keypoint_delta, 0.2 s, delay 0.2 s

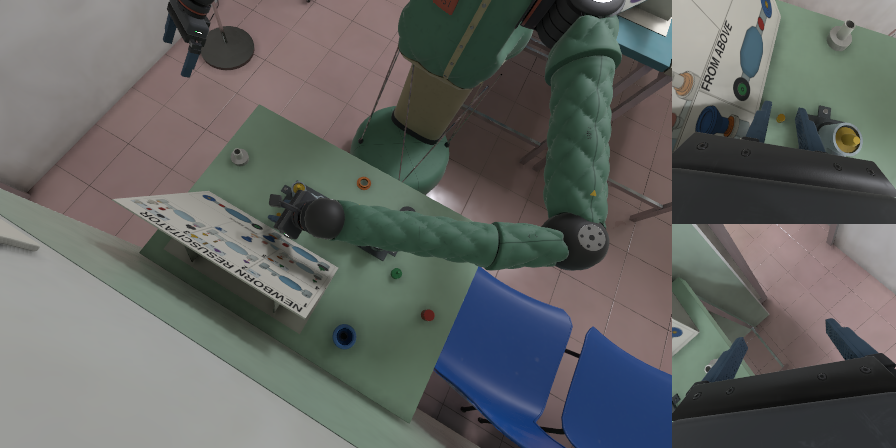R -362 651 641, -54 79 -30, -49 0 87, 110. L -105 776 271, -58 75 33, 50 0 87, 34. Base. Camera 1630, 6 95 29, 100 -6 0

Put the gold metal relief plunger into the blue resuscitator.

R500500500 L500520500
